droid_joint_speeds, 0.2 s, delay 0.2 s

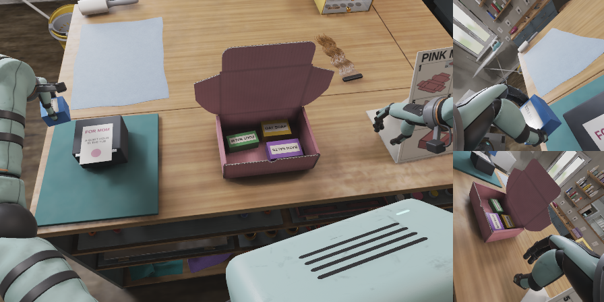R joints 91 105 -76 123 111 -58 33, 463 -311 1034, 0 0 -100, 91 42 0, 30, tips 13 18 104, 18 61 105, 4 60 105. L joints 73 61 -33 53 85 -88 42, 671 469 997, -7 -1 -100, -96 -26 7, 50, tips 13 -5 105, 18 -68 105, 3 -69 105. Torso joints 211. Base. Camera 105 112 1606, 53 -8 -84, -13 -99 1

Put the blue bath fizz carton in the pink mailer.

[0.00, 0.00, 0.00, 0.00, 0.00, 0.00, 0.00, 0.63, 0.000, 0.000, 0.000, 0.000, 0.000, 0.000, 0.000, 0.000, 0.000, -0.23, 0.21, 0.01, 0.94, 0.21, -0.27, 0.69, 0.56, 0.000, 0.000, 0.000, 0.000, 0.000, 0.000, 0.000, 0.000, 0.000, 0.000, 0.000, 0.000, 0.00]
